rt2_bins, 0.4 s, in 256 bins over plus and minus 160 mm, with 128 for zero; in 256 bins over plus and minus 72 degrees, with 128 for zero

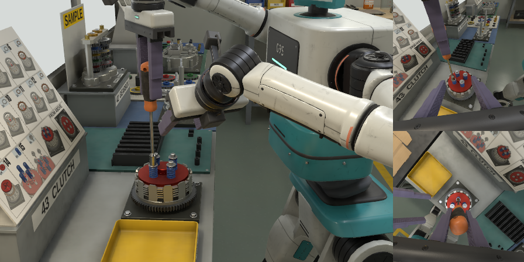R 437 41 269, 0 0 -100, 39 -92 0, 33. L 384 131 223, 22 -77 -60, -96 -28 0, 65. Base. Camera 484 970 549, -14 -92 -37, -99 15 0

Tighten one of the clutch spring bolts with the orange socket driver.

0 128 128 128 128 128 92 254 128 128 128 128 128 128 126 128 128 128
